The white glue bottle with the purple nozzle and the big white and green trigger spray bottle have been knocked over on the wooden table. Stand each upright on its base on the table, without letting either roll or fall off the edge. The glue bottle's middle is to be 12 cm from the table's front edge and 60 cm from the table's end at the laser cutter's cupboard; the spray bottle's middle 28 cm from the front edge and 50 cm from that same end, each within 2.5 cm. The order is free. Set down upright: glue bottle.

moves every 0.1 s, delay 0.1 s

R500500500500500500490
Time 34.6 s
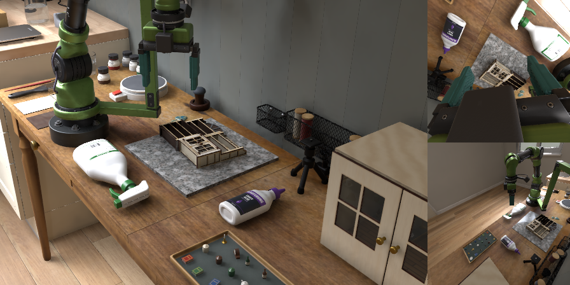C529 R479607512500600500402500518094e427553569

R503503499500501500500
R509508498499504500500
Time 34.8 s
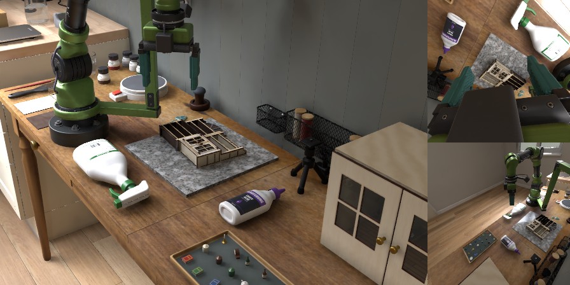C529 R479607511500600500402500518094e427553569

R518517496498508500500
R527527494497511500500
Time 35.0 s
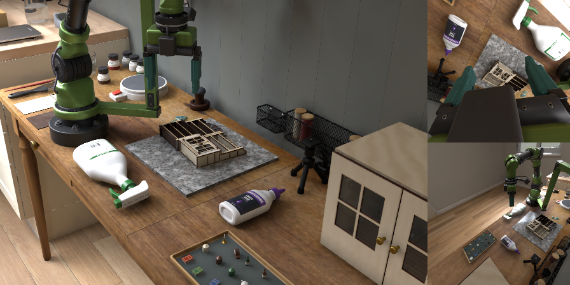C529 R482609511500600499402500522084e428554569

R534534493497514500500
R538537492496516499500e523518482
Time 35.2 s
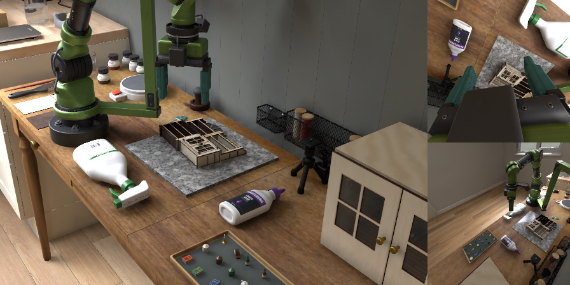C529 R490618509499600497406500533084e435557565

R540539491496517499500e523522479
R540540490496517499500e526526479
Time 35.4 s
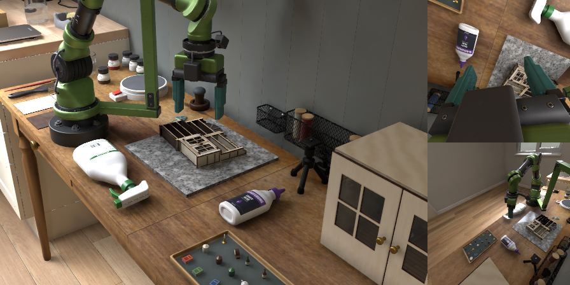C529 R497624508499600495409502542084e437559563

R541539491495516499500e527530479
R541539491495516499500e527535479
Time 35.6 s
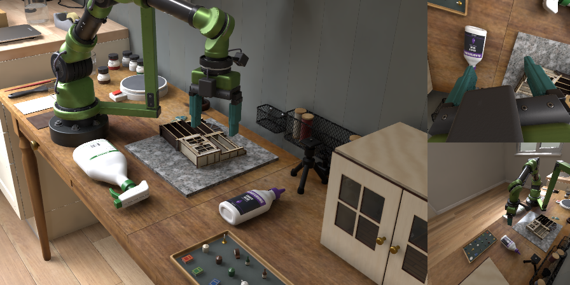C529 R505632506498600492415503553084e443565558

R540539491496517499500e529541479
R540539491496517499500e531548482
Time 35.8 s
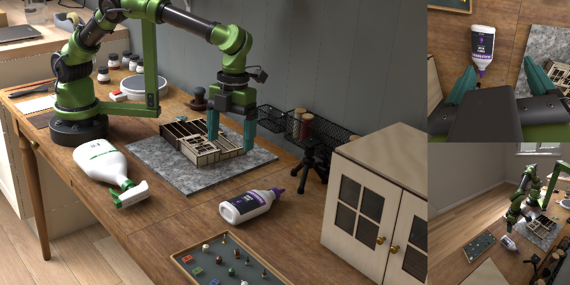C529 R514641504497599489422505563084e449573553

R535538492496516499500e529548488
R527537494496514499500e525544494
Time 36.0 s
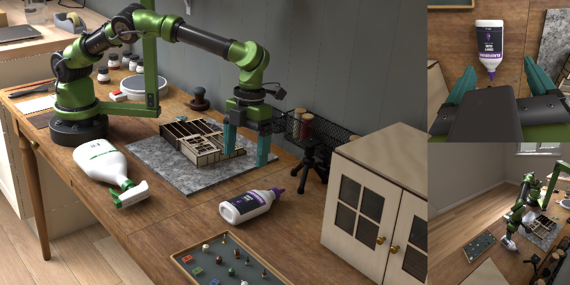C529 R524651502496599486433507574084e459588548

R517531495496511499500e516534496
R509522497498508499500
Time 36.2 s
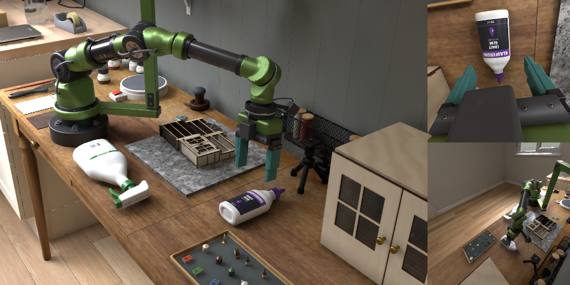C529 R527657501495599485438509578084e462593548

R503511498499504499500
R501504500499501500500
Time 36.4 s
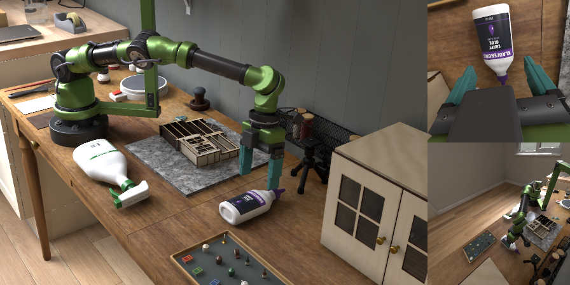C529 R529661501495599484443510581084e464598547

hold
R500500500
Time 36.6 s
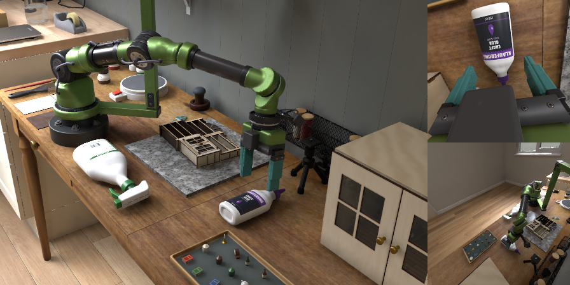C529 R529661501494598483443511581084e464598548

hold
R500502499
R500506499
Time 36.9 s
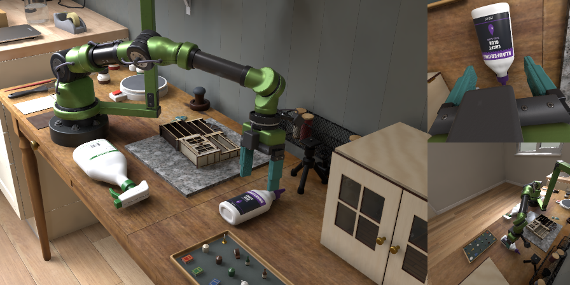C529 R529661500495598483443511581084e464598547

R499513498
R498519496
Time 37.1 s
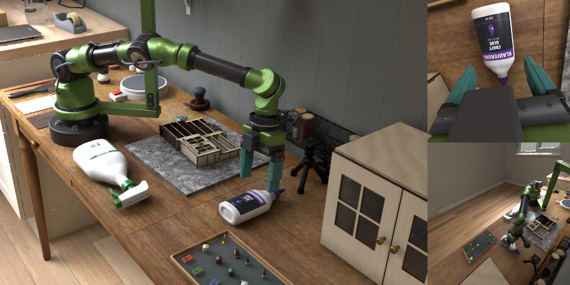C529 R529662500494598483443511581084e464599547

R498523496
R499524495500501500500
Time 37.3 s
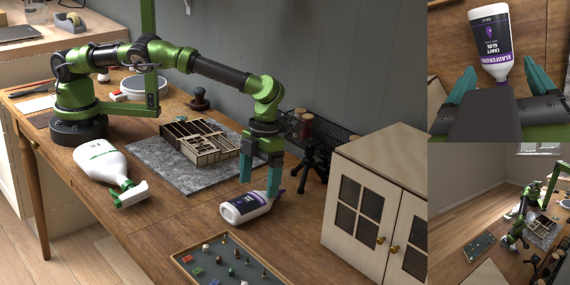C529 R528666500494598483443511581084e464600547

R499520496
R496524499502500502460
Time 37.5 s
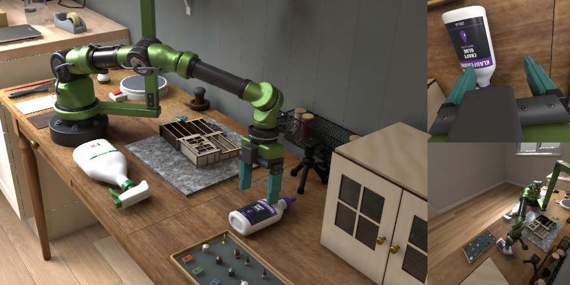C529 R529669498496598482443512581084e464602546

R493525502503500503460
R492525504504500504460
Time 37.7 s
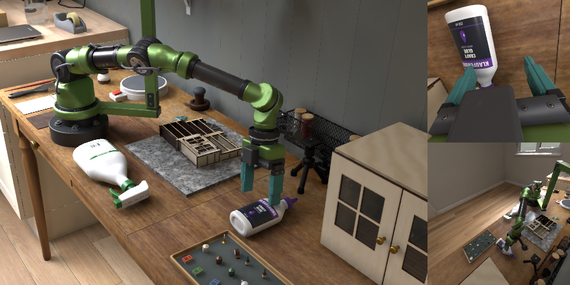C529 R530669497498598480443515581084e464601546

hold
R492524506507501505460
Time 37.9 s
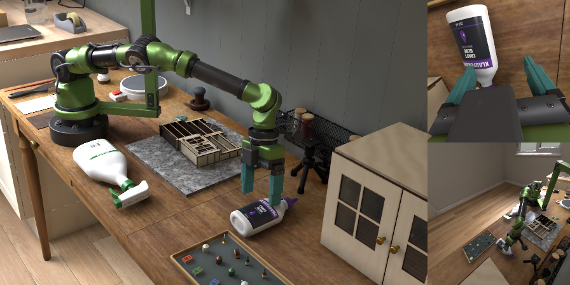C529 R530669496499597478444518581074e463600546

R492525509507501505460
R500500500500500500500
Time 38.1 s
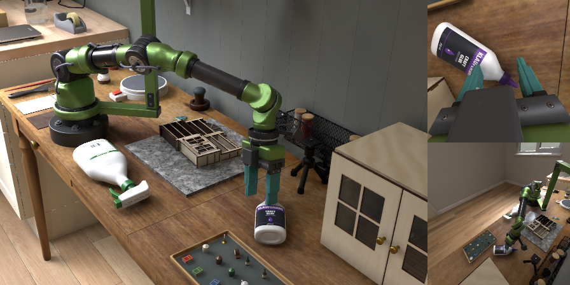C529 R530669496499597477444518581052e463601546

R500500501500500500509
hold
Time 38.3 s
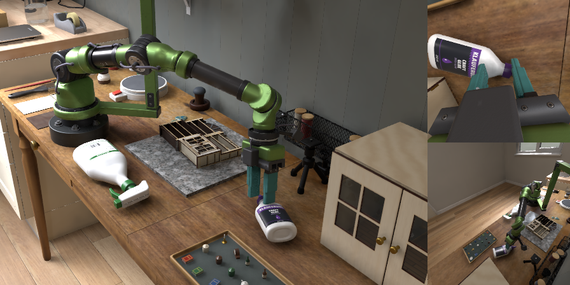C529 R530669496500597477444519580034e463600546

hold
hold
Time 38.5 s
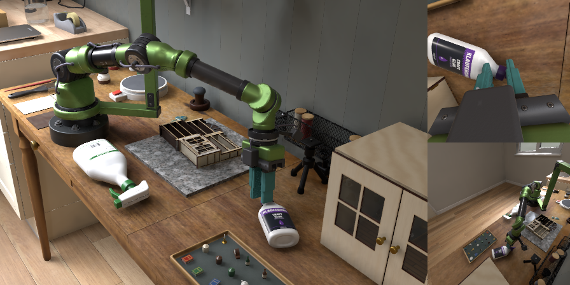C529 R530670495500597477444519580027e463600546

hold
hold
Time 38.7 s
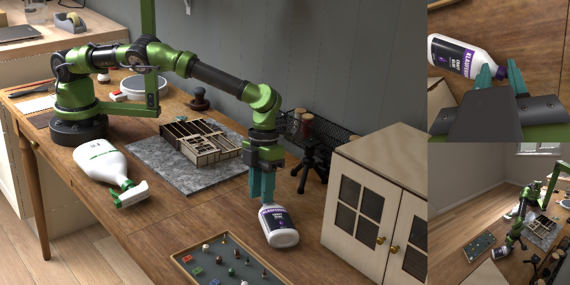C529 R530669496499597477444518581045e463600546

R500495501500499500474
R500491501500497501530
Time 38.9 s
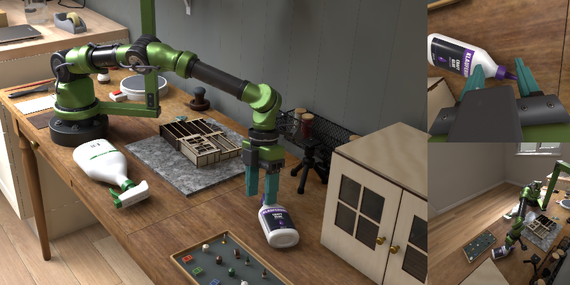C529 R530669496499597477444518581054e463600546

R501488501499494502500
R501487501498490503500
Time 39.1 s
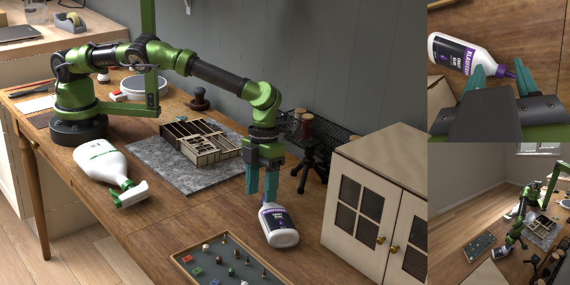C529 R530668496499597477442518579044e463599546

R502488499497487503500
R502492497497484504500
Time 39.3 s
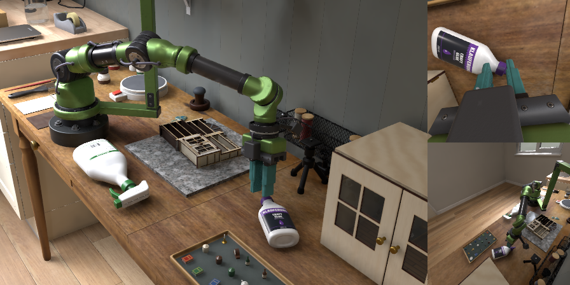C529 R530665496499597476436518575033e463598547

R503496496497482505500
R503498495497482505500
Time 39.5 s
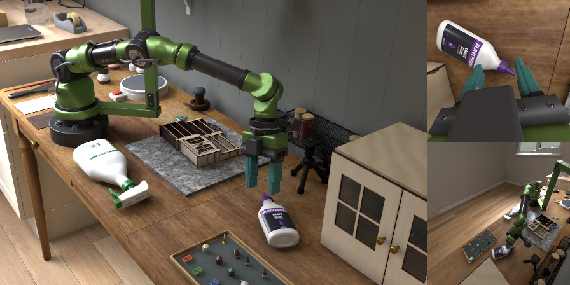C529 R531663495499596473427518566062e463597547

R503500495497482505500
R503500495496482504500
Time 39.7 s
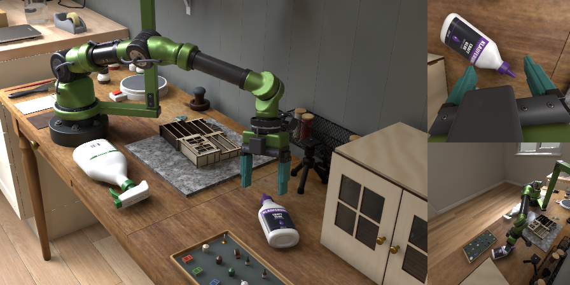C529 R531662494499596471418516556084e464598548

R503500495496482504500
R503500495497481505500
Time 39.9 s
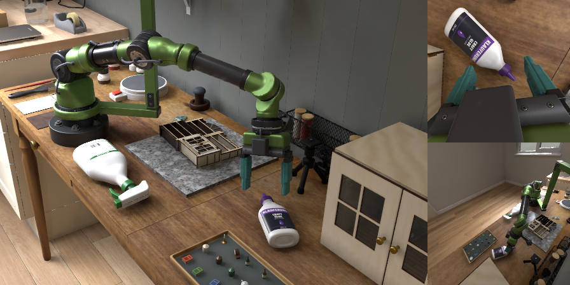C529 R532662493501595468410514540084e463597548

R503500495497481505500
R503499495496482505500
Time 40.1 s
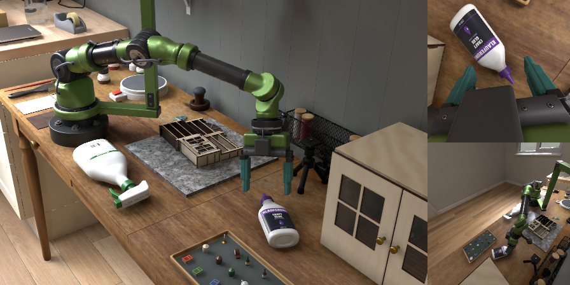C529 R533662492502594466404511526084e463597547

R503499495496482505500
R504500495497482504500
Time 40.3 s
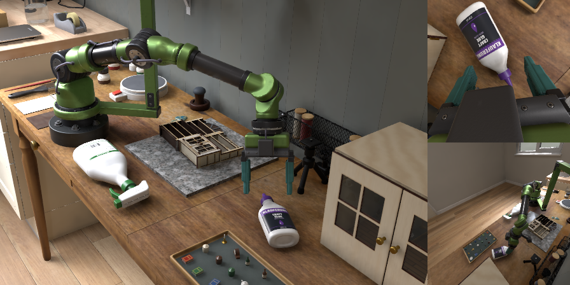C529 R533662491503593464402509516084e463597547

R503500495497484504500
R502500496497486504500
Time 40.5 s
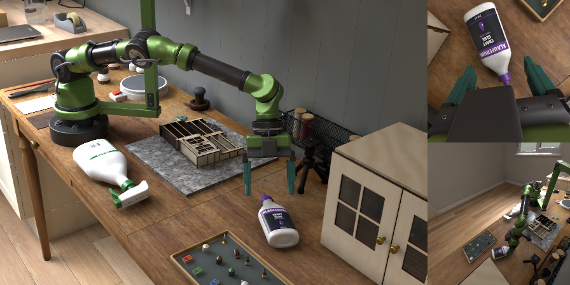C529 R534662490505592462400506502084e463597547

R502499497498490502500
R501499498499494501500
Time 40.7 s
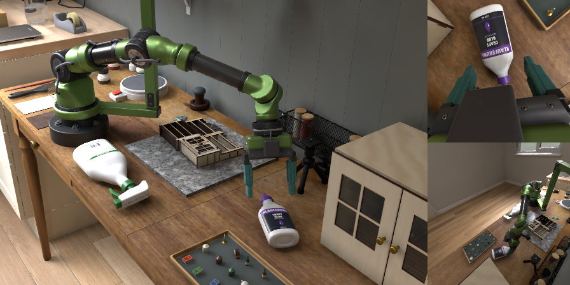C529 R535662489506592460401502489084e462597547

hold
hold
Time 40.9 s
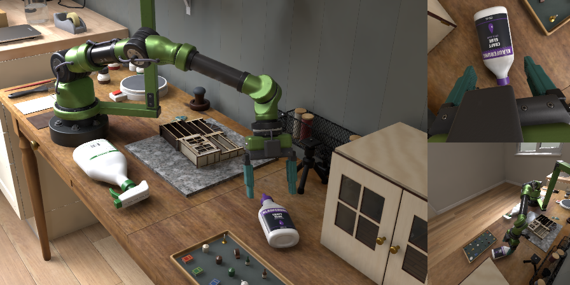C529 R535662489507591460401502487084e462596547

R501504499500500500500
R501508497
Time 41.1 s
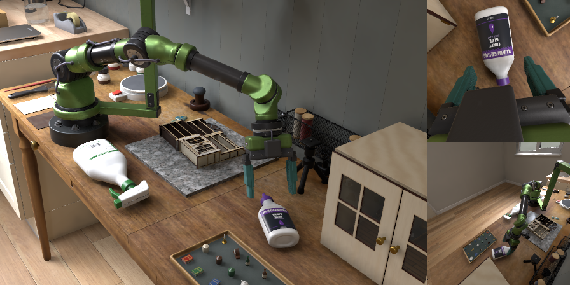C529 R535662489507591460401502486084e462596547

R501515494
R501520491
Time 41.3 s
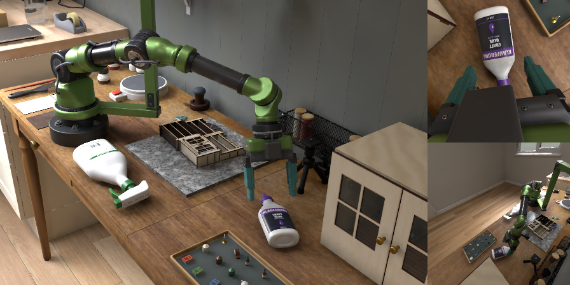C529 R535664488507591460401502486084e463599546

R502522491
R502521491
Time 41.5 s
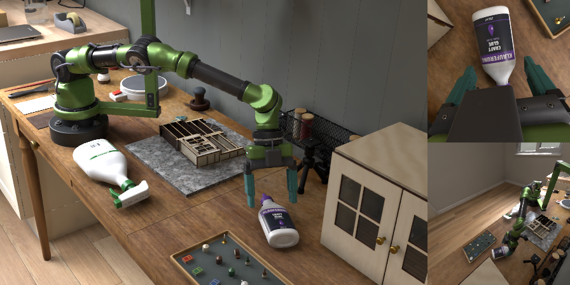C529 R535668486507591460401502486084e464602546

R501516493
R501511494
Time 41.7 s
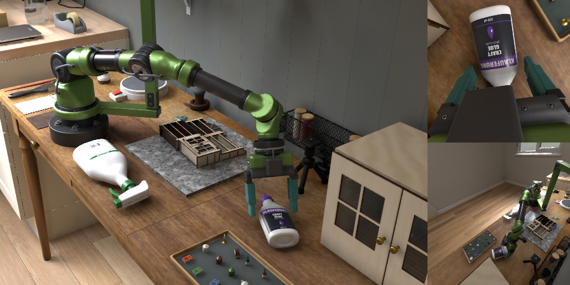C529 R536673484507591460401502486084e465606545

R501505497
hold
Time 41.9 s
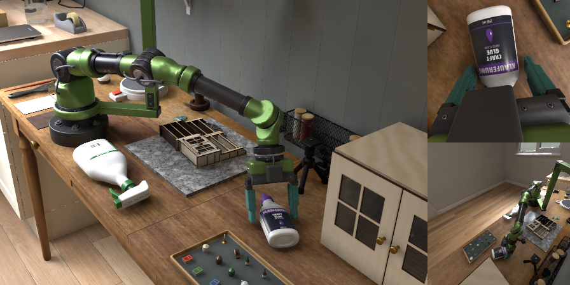C529 R536675483507591460401502486084e466609545

hold
R500500500500500500460
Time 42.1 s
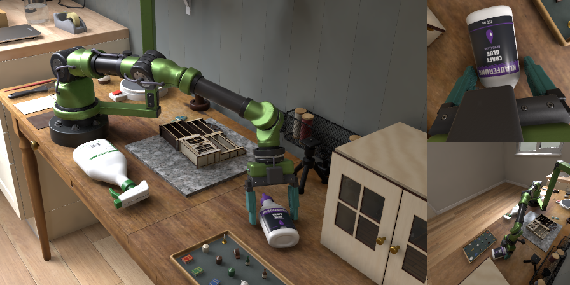C529 R536675483507591460401502486084e466610545

R500500500500500500460
R500500500500500500460
hold
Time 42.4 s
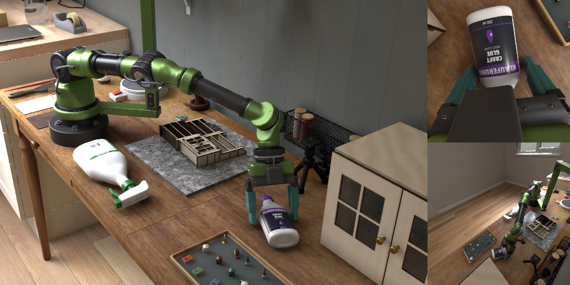C529 R536675483507591460401502486077e466610545

R500500500500500500460
R500500500500500500490
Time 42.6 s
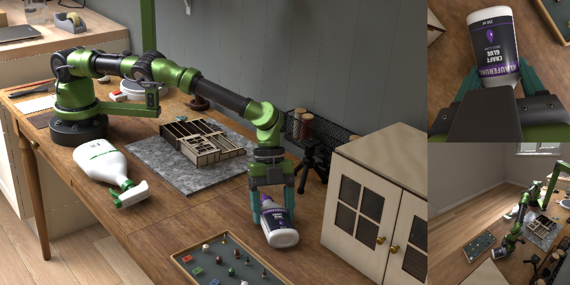C529 R536675483507591460401502486064e466610545

R500500500500500500490
R500500500500500500490
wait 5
R499496500502501500500
R498490501504502499500
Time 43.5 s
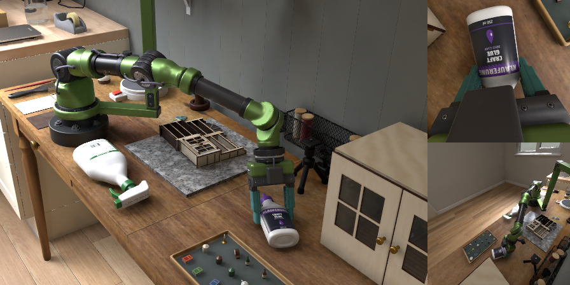C529 R536675483507592460401502486064e466610545

R495482501508503497500
R490475501511505496500
